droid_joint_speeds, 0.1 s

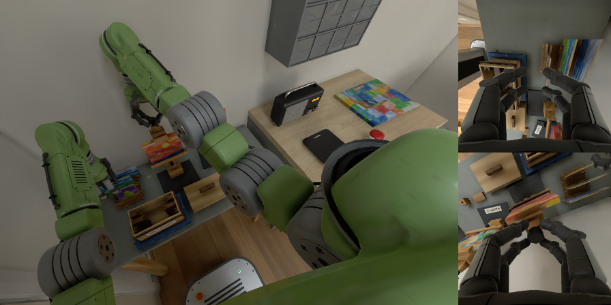R joints -16 63 31 13 127 143 70, 662 -20 318, -6 3 -100, 33 94 0, 16, tips 19 -16 147, 18 16 147, -18 16 147, -18 -16 147. L joints 0 6 72 29 119 148 -58, 552 201 180, -9 1 -100, 99 4 -9, 26, tips 19 20 146, 18 -21 147, -18 -21 147, -18 21 146. Torso joints 735. Base. Camera 100 -34 793, 52 -28 -81, -47 -88 0

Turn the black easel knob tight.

[-0.01, 0.03, -0.12, 0.09, -0.05, 0.03, -2.01, 0.87, 0.000, 0.000, 0.000, 0.000, 0.000, 0.000, 0.000, 0.000, 0.000, 0.000, 0.000, 0.000, 0.00, 0.00, -0.02, 0.02, 0.01, -0.01, 0.01, 0.80, 0.000, 0.000, 0.000, 0.000, 0.000, 0.000, 0.000, 0.000, 0.000, 0.000, 0.000, 0.000, 0.007, 0.000, 0.000, 0.00]
